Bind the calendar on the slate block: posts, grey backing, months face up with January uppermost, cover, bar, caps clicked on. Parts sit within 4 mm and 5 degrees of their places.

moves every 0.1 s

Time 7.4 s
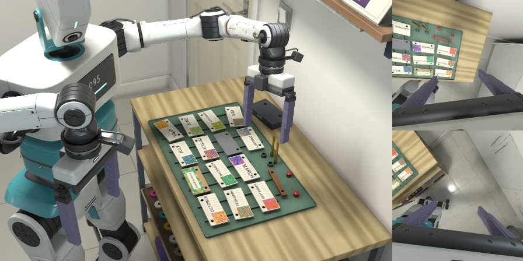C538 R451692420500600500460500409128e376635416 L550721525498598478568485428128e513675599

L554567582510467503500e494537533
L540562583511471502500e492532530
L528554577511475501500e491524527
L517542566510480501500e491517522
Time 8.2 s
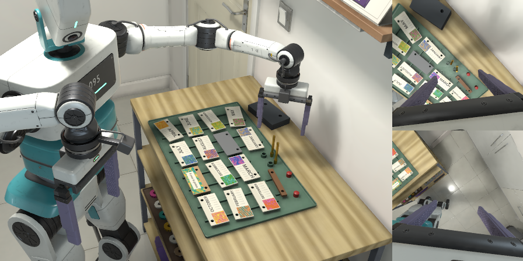C538 R451692420500600500460500409128e376635416 L567754573500600500596500472128e507693617

hold
hold
L500500499500500500460
L500506499501500500460
L499513499501500500460
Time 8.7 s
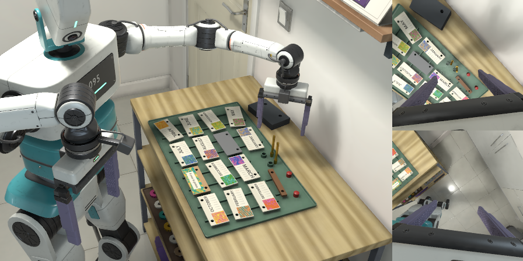C538 R450692420500600500460500409128e376634416 L567755573500600500596500472128e507693617

L498521499501500500500
L498527499502500499460
L499530499502499499460
L499529499501499500460
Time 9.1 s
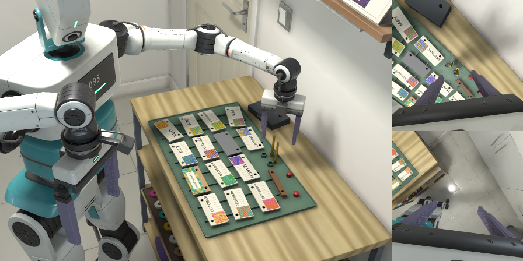C538 R451692420500600500460500409128e376634416 L567766572501600503596500472088e507697616

L500524500500500500460
L500517501500500500460
L500509500500500500469
L500503500
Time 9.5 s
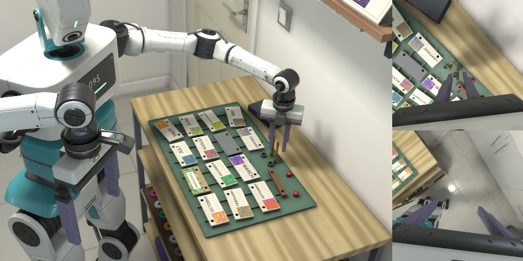C538 R451692420500600500460500409128e376634416 L567774572500600503596501473030e507700615

L500501500
L500500500500500500470
L500500500
hold
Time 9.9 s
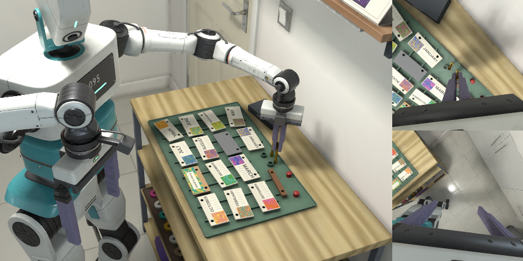C538 R451692420500600500460500409128e376634416 L567774572500600503596501472007e506700615

hold
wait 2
L500493500
L500483500
L500467500
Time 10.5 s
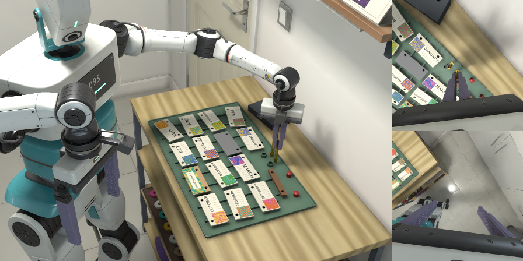C538 R451692420500600500460500409128e376634416 L567771572501600503596500472007e507699616

L500455500
L500453502500501500500
L500459507
L500471523500504500500
